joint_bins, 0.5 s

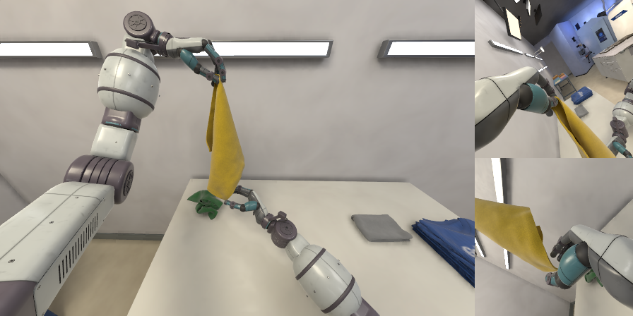R joints 32 28 -33 104 121 -13 8, 673 33 1045, 5 98 18, 100 -6 5, 42, tips 21 27 153, 30 89 155, 6 89 155. L joints 94 17 -17 71 104 -101 -37, 737 73 1483, -5 -53 -85, 9 84 -53, 0, tips 27 -71 148, 29 -87 154, 7 -49 148. Torso joints 525. Base. Head 0 30. Camera 172 0 1525, 87 0 -50, 0 -100 0

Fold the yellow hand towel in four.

134 129 118 128 136 136 122 89 128 128 128 128 128 128 128 128 128 128 128 128 128 128 128 128 0 128 128 128 128 128 128 128 128 128 128 128 128 128 128 128
